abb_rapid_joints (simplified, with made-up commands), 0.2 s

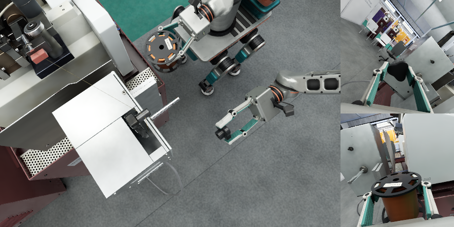R joints 32 -8 -89 96 -9 -122 120, 471 128 893, 98 0 -18, 0 -100 1, 88. L joints 35 87 -97 123 83 81 153, 472 481 891, 100 0 0, 0 -83 56, 54. Torso joints 281. Camera 670 471 1578, -13 -20 -97, -80 60 -2
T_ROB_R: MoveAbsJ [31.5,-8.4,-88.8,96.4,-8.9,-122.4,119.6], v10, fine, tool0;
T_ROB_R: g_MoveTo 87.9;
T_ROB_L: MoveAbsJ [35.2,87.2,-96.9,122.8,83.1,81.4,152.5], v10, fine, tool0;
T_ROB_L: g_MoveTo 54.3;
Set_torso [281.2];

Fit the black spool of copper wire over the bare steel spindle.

T_ROB_R: MoveAbsJ [33.0,-7.6,-90.0,98.4,-6.9,-122.3,115.1], v40, fine, tool0;
T_ROB_R: g_MoveTo 78.2;
T_ROB_L: MoveAbsJ [35.1,87.2,-96.9,122.8,82.9,81.6,152.4], v10, fine, tool0;
T_ROB_L: g_MoveTo 45.1;
